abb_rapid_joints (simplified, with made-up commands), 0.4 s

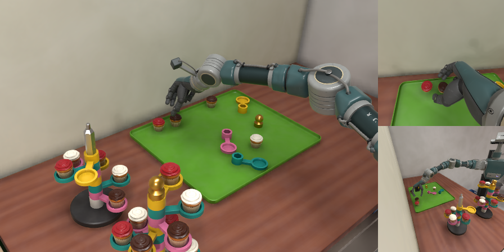R joints 105 62 -124 46 88 -41 69, 651 -652 90, 39 16 -91, 35 -94 -1, 48, tips 15 15 124, 24 78 126, 7 78 126, -10 40 66, -21 39 59. Torso joints 577. Base. Camera 432 463 778, 12 -82 -56, -98 -17 4
MoveAbsJ [104.9,62.1,-123.6,45.7,88.5,-40.6,68.7], v10, fine, tool0;
g_MoveTo 47.7;
Set_thumb [14.7,15.5,124.3];
Set_index [23.6,78.1,125.7];
Set_middle [6.5,78.1,125.5];
Set_ring [-10.3,40.4,65.7];
Set_little [-21.2,39.4,59.2];
Set_torso [576.5];
Set_base [0.0,0.0,0.0];

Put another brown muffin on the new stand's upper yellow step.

MoveAbsJ [99.5,60.0,-122.7,38.5,90.1,-39.8,68.9], v100, fine, tool0;
g_MoveTo 47.1;
Set_thumb [14.8,16.2,124.4];
Set_middle [6.5,78.2,125.5];
Set_ring [-10.3,40.4,65.8];
Set_little [-21.6,39.4,58.6];
Set_base [0.1,0.1,0.0];
